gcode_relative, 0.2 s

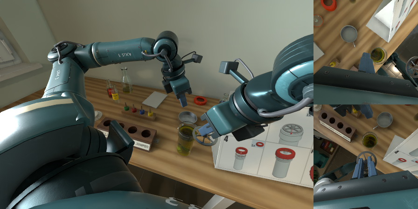R 318 127 244, 12 40 -91, 96 -28 0, 13. L 395 257 218, 31 -20 -93, -52 -85 0, 0. Base. Head 48 38. Camera 87 64 484, 53 58 -62, 74 -67 0

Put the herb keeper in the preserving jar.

T1 G91 G1 X16.3 Y23.9 Z-27.1 A0.2 B-0.1 C-3.1 S8.4
T2 G91 G1 X30.2 Y23.9 Z21.0 A-2.3 B-3.6 C6.8 S40.0
